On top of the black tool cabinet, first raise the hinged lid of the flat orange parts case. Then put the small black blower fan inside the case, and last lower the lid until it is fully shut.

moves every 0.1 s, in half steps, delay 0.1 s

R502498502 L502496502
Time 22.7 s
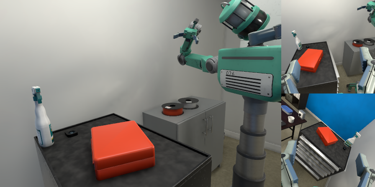C513 R567485511451537421413470540116e596515621 L568495346449517584583484554116e677509308

B504498500
B514492501
B527483502
B538476502
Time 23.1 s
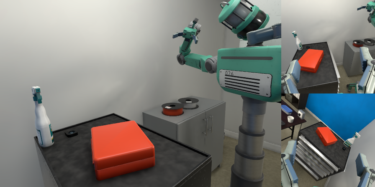C513 R562484510451537421413470539116e589516623 L563495346448517584583484554116e670508310

B545472502
B547471502
B545473502
B538478502
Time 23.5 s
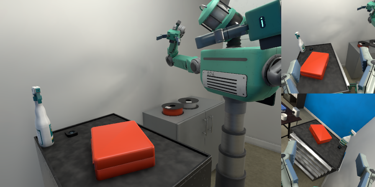C513 R536485519452537420413471539116e565517629 L538495354448518584582484555116e648508316

B528485502
L513500489 B514493501
hold
hold
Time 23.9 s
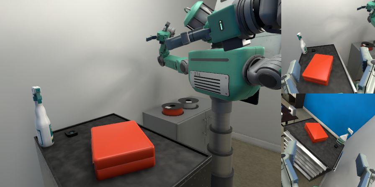C513 R528485520453537420412471538116e556514630 L530495356448518583582484555116e641509318

hold
hold
hold
hold
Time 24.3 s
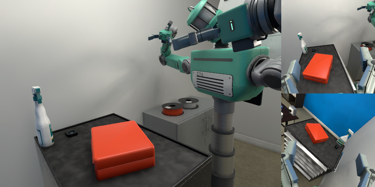C513 R529485518452537420413471538116e556515630 L532495354448517583582484555116e641509318

hold
hold
hold
R500498500
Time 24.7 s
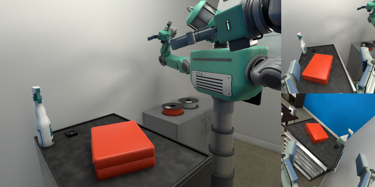C513 R529485519452537420413471538116e556515630 L532495355448517583582484555116e641509318

R493502493502502496500 L498500504502500502500
R485506485503502492500 L493504511506500503500
R467516469507504485500 L482514520511498507500
R450524454510506481500e464440475 L473522529515498511500
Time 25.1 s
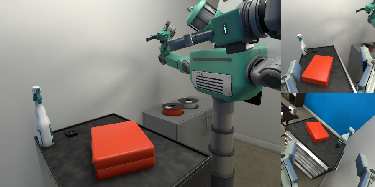C513 R525487515454542422411475539116e554509629 L529497357447512584582484555116e640509318

R441534445512508479500e444440461 L465530531517494512500
R438544439512508477500 L457538532519488512500
R440548439510508479500 L455546532517484510500
R444548439508508483500 L457550530513480507500
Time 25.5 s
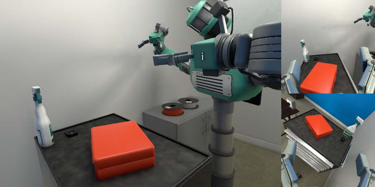C513 R511497502458557429410487542116e542496619 L520506364440496580579483558116e637512317

R448552438507508487500 L460556526506478501500
R452554438505508489500 L462560522500478500500
R454554438503508492500 L466564521496478498500
R456556436502506496500 L468566521494478497500
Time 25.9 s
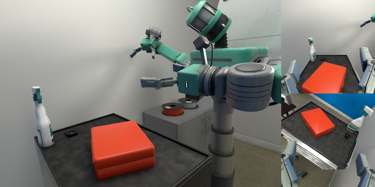C513 R499509487460564434412493547116e531487606 L510520369428495569569483570116e633514317

R460556433498506498500 L472564521489478495500
R466558433496504498500 L474566520485478493500
R472558430496502498500 L478564520483478493500
R478558432494502501500 L482560520483480493500
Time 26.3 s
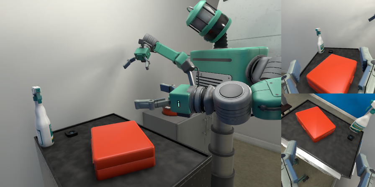C513 R491523472460564435413496549116e521483591 L504535373418504556556487582116e628518316

R485546443494502503500 L488548517486484495500
R492536457494500503500 L493536515488488495500
R495530464494500503500 L497530512490490497500
R497534462494500501500 L495528514490490497500
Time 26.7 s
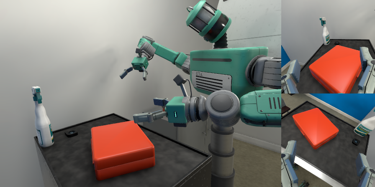C513 R488533460459562433413497550116e513484580 L501544375413512547547494588116e626529316

R499548448494500501500 L493540517485486493500e484550503
R502562434492502503500 L492546521483482492500e474546506
R504570431490502503500 L494548521485480491500
R508572435490504503500 L500548524487480489500
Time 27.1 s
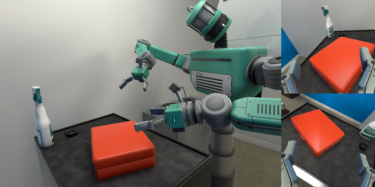C513 R488546446458558430414499551116e504493566 L500555379409522534535501594116e622539317

R512572439490510505500 L507544528491480485500
R513572445490514505500 L511540529494482480500
R508566453489520507500 L516538527496486478500
R505556463489526509500 L518532524498488480500
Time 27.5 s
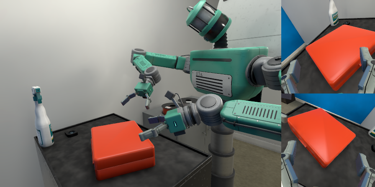C513 R490563433449551431419500559116e497510549 L502565384409536520523503597116e615544319

R504536478489524509500 L514520519501490484500
R503518490491518509500 L511510513501494490500
R502506500494510505500 L507502507
L502498504500500498500
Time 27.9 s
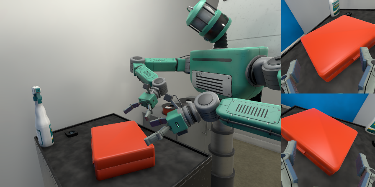C513 R490568429438544436428500570116e495519540 L504568386411543516518500598116e612544319

hold
hold
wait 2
R503496506 L502494504
R503494508 L503494506
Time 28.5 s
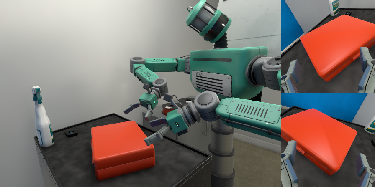C513 R490568429437544436428500570116e495519540 L504568386412544516518500598116e612544319

L503494506
hold
hold
R500506502 L500506502
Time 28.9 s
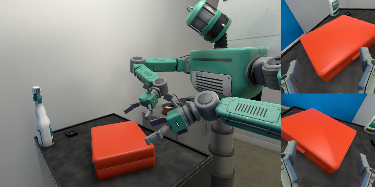C513 R490568430437544436428500570116e495519541 L504568387412544516518500598116e612544319

R500518502 L500518504
R502536500 L500536504
R502550500 L500552504
R500560500 L500560504
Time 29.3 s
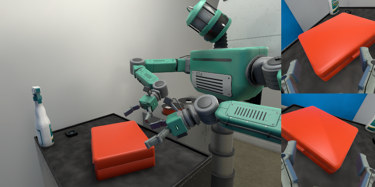C513 R490574429438544436428500570116e495525539 L503574387412544516518500598116e612548320

R498562498498500502500 L499562506e501538510
R498556496 L494556505e497538512
R493546493 L488544505
R487526489 L482526506
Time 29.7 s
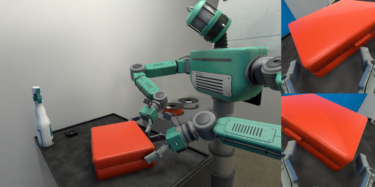C513 R489588428437543435428500570116e496534537 L502588387412544516518500598116e612555322

R485508487 L479510508
R493498489 L485500509
R503496490 L495496512
R507496487 L499494516
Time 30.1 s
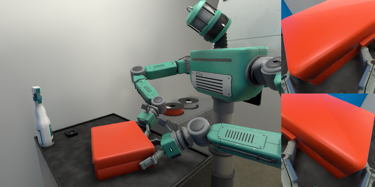C513 R487591425437543435428500570116e496535534 L498591389412544516518500598116e608557324

R507496485 L498494520502500500500
R510494481498500498500 L496494526504502500500
R512494477496498496500 L495492533506504499500
R514492475493498493500 L495490537510504499500
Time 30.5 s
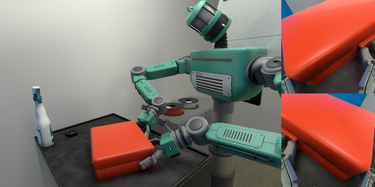C513 R487591424436543436429500571116e496536534 L498591389412544515517500599116e608557324

R516490474489498489500 L496490539516504499500
R518490474487498487500 L498490540520504498500
R518492472485496485500 L498492542522504498500
R518492472484496483500 L496494543524506498500
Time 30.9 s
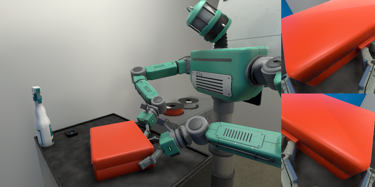C513 R486590424437543435430506571116e496537535 L498589389412544517516494599116e608557324

R520494472484496483500 L496494545524506496500
R522494472487492485500 L498494542520508496500
R522494474487488487500 L498496542518512496500
L500498542
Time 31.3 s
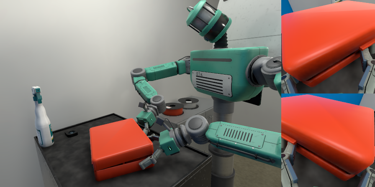C513 R486588423438543434434517573116e496539537 L497588389412543518512483598116e608557324

hold
hold
R518500482498486496500 L501500532504514502500
R517500492500486498500 L504500522502514502500
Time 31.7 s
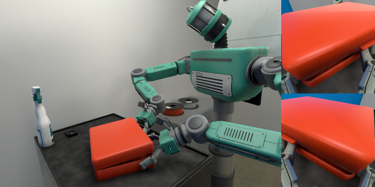C513 R486588423439543433434518573116e496539537 L498588389412543519512482598116e609557324

R512498505502488502500 L507498509498514500500
R508496519504490504500 L510496499492508501500
R514488539507494507500 L514490497486494503500
R521482558511498509492 L516484499480480504500
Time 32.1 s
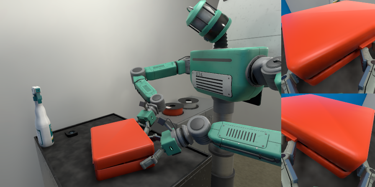C513 R488588428440543433430512570116e496536541 L499588388412544517513488598116e610556323

R511468575511500505500 L516480503476474504500e480530518
R492456589510502497484 L514480503476474506500e474532520
R472452593509504493500 L512478505472478507500e468524519
R458452586509504493493 L509474505468484505500e465516517
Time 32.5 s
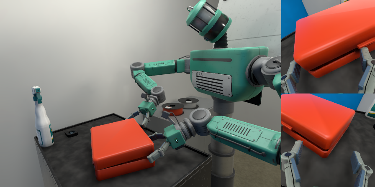C513 R487580445439548437431507572100e496526556 L502584388409541493495507600116e604562327

R434458564511504493500 L504472504464492505500
R415466540511504491495 L502472504464498505500
R403476519509504491500 L500474502464502505500
R396482509509504493500 L498476504464508505496
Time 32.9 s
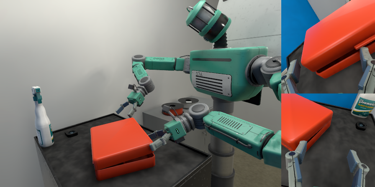C513 R469573455441557442433505574088e498514566 L503579389408534480492533594116e599562329

R396486504510504495497 L495476507468514505500
R398490501510504495500 L493478509472520505492
R398496499509504493500 L493482509478528506500
R397500497509504493500 L491484509482532506496
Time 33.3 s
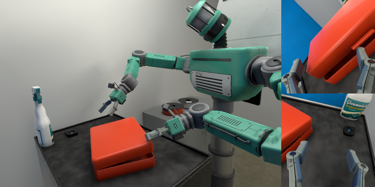C513 R446572455443563448435503576085e498507560 L501575391404526488504553585108e600557327

R397502495510504495500 L489486511484532503500
R399504495510504495500e494506432 L489486511486532503496
R405504497508504495500 L489486511486534503500
R417506498508504495500 L489486511486534503496
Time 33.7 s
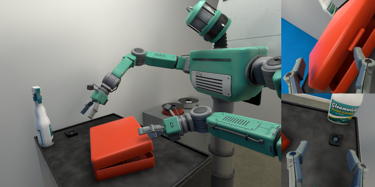C513 R423573454444569454437501578085e497507546 L498573393403523509522563575100e604550323

R442502499506502497500 L491486513486534501500
R466504501 L491484513488534501497
R486502503502500500500 L491482513488534499500
L489482513488534497497
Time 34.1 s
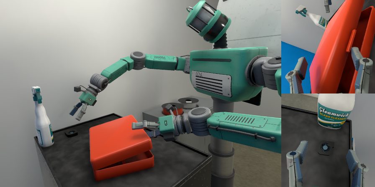C513 R413574453445572457438500578085e496512540 L496570395408525532540570560093e606543320

L489480515488534497500
L489478515486532495497
L489472515477526494500
L491468515471518495497
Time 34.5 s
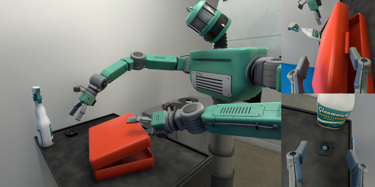C513 R413574453445572457438500578085e496512540 L493566397419533548554574540088e601526320

L493468515468510497500
L493468515464506497500
L493468513462504498500
L491468513463502495494e462394548
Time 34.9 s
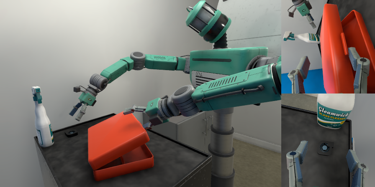C513 R413574453445572457438500578085e496512540 L491560400423547543557580516085e594502326

L491468513463500495500e463396558
L489466511465498495492
L480460506471488491500
L470454501481478486492
